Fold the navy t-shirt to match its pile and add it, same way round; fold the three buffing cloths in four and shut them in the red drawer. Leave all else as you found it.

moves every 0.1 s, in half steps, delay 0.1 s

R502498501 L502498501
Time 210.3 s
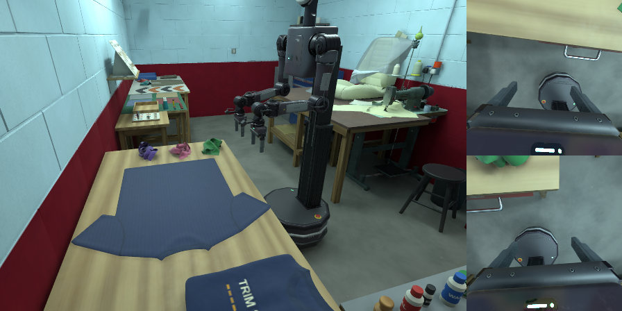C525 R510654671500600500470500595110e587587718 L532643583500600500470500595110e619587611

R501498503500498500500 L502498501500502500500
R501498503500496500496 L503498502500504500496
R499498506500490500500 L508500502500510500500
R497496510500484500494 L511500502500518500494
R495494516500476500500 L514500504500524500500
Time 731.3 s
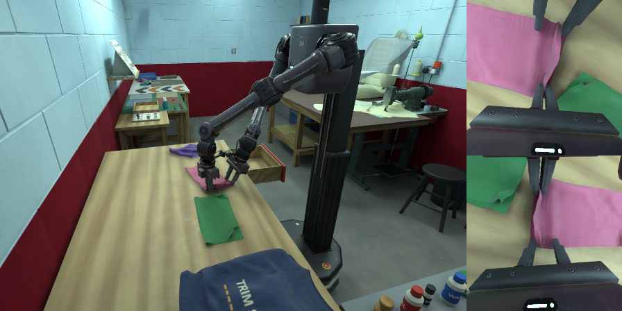C525 R493663524459591496443478579036e543582607 L471663508501600510562507422004e533548497

R502502501501500494500
R502504501501500485500
R502504501502500479500
R502506501502500472500
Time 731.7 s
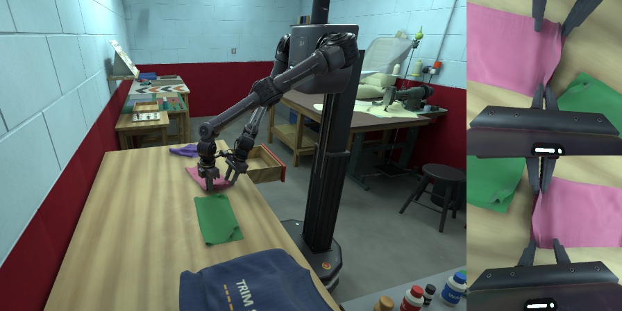C525 R493664524466594496441482579036e544582606 L471663508501600510562507422004e533548497

R502506501503498470500
R502506501503498470500
R501504503503500475500
R502502501502500483500
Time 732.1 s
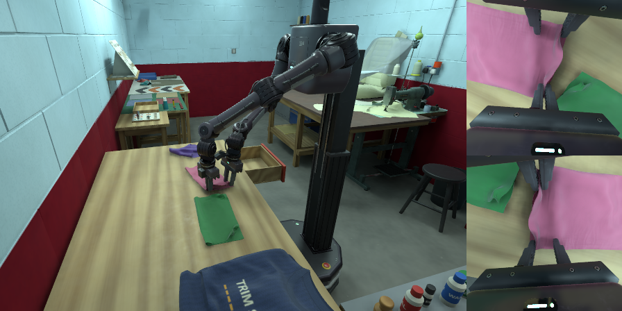C525 R493665524487599498438493578036e546582599 L471663508501600510563507422004e533548497

R504500502500500491500
R502498501
hold
hold
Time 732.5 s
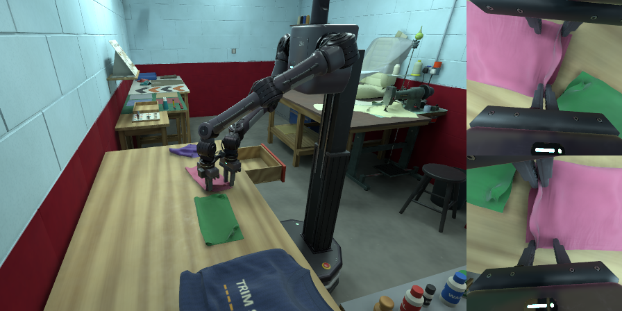C525 R493665524493600498438497578036e546581595 L471663507500600510563507422004e533548496

hold
hold
hold
R501498503
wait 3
R501500503
R501502503
hold
R502502501
hold
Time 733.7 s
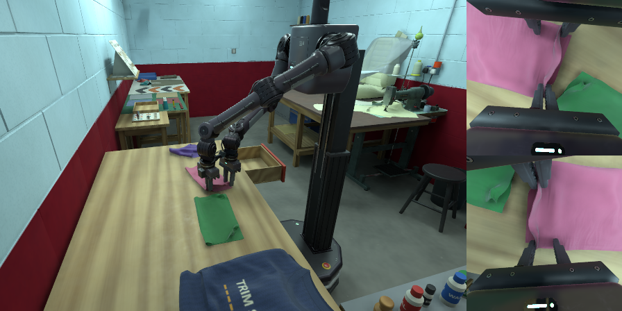C525 R493665524492600498438497578036e546581595 L471662507500600510563507422004e533548496

hold
R501504503
hold
hold
hold
R502502501
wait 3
R502498501 L504496500
Re483492498
Re471488499
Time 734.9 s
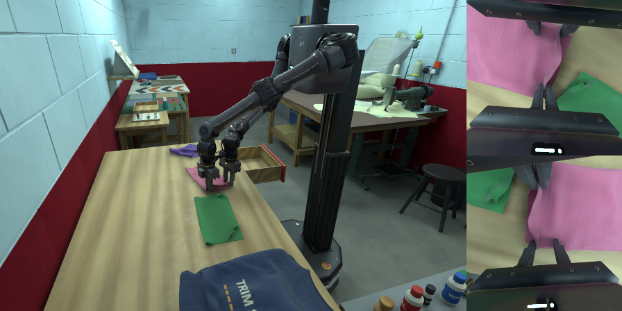C525 R493665524492600498438497578036e546581595 L471663507500600510563507422004e533548497

Re470486499
hold
R501498503501500498500
R500496500502500496500
